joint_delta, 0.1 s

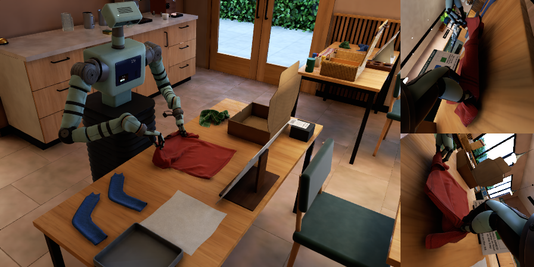R joints 11 39 -25 125 51 -63 0, 426 -149 100, 38 1 -93, 53 82 22, 0, tips 11 37 105, 18 43 106, 2 44 105. L joints -4 30 -32 123 20 -51 11, 369 125 27, 37 0 -93, -68 68 -27, 0, tips 9 -38 103, 18 -39 104, 2 -43 108. Torso joints 252. Base. Camera 1345 -1157 968, -48 72 -50, 82 57 2

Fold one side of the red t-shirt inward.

R481481487501468508499501t507535478i497476486m502488494 L491493508501491500507500t509467480i496523486m503517489 B500500500
